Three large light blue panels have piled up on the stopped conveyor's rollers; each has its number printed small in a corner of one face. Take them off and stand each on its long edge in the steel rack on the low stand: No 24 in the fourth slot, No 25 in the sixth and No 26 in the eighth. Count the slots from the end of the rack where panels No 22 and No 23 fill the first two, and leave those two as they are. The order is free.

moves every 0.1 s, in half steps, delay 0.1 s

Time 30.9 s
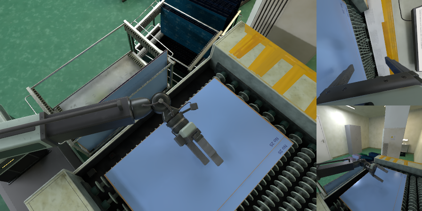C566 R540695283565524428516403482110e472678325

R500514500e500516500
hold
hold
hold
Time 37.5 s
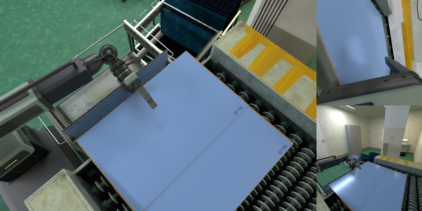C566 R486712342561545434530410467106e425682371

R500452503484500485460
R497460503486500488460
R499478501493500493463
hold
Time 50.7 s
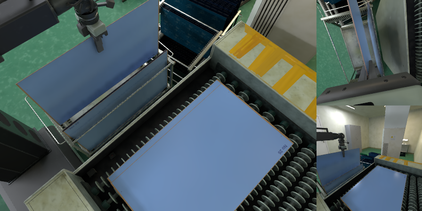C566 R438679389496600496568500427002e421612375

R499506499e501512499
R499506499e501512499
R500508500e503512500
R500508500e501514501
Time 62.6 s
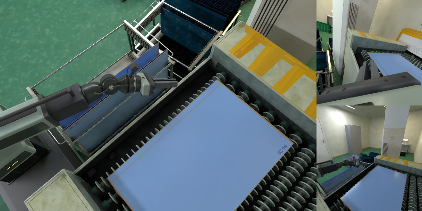C566 R514705364595528515529447420012e427686343

R562476408475522488500
R555484403472524493500
R553490400470526497540
R550496398470526500540
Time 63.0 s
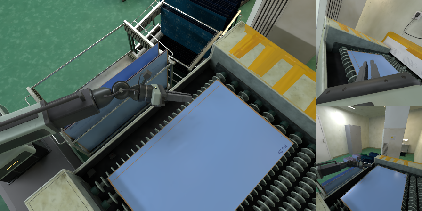C566 R527701344597523495513430429012e437686338

R546498399470526503540
R542500397470526506540
R537500398470526509540
R531500401471526510540
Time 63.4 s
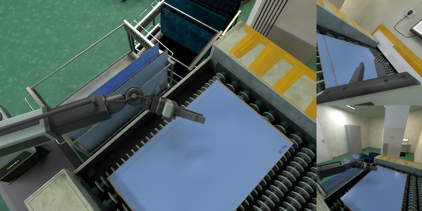C566 R537701322594523473504417445050e449686332

R530498402473526511540
R526498403473526511540
R521498408474526513540
R518500407475526514540
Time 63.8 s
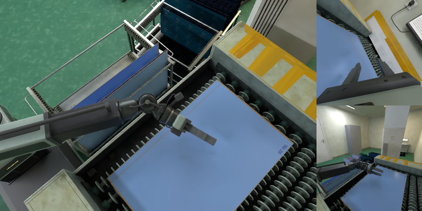C566 R543701301585522452503407463075e461686327

R515500413475524517520
R511498417476524519500
R508498425479522516500
R504496445485516511500
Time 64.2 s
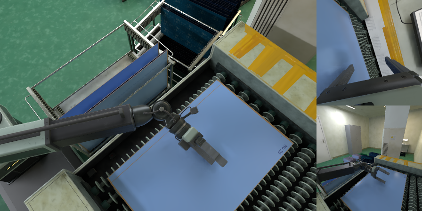C566 R546701282572522434511403479110e472686321

R502496466490512507500
R501498486
R502498496499502501500
hold
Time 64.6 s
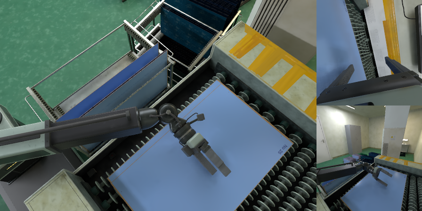C566 R546700276566521428514402484110e478686319

hold
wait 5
R501506499501500501500
R503512497504500504500
R503520494505500506500
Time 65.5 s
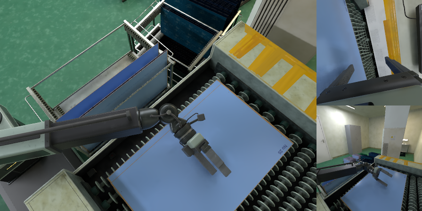C566 R547701276565523428515403483110e478686318

R503524494508500506500
R503522497508500506500
R500516500505500506500
R488508511
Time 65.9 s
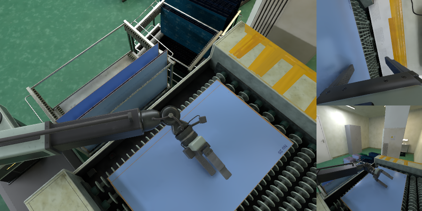C566 R547705275564529429519404479109e480686317

R475506526
R461506546
R449506560
R442506567
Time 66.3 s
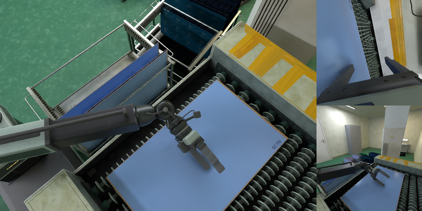C566 R541705282564529429520404479109e476686321

R442506567
R442506567
R443506565
R443506565
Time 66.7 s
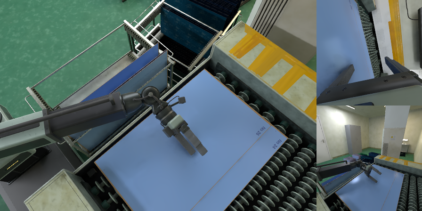C566 R529705295564529429520404479109e464686333

R442506567
R442506567
R445506564
R448502561501500499500
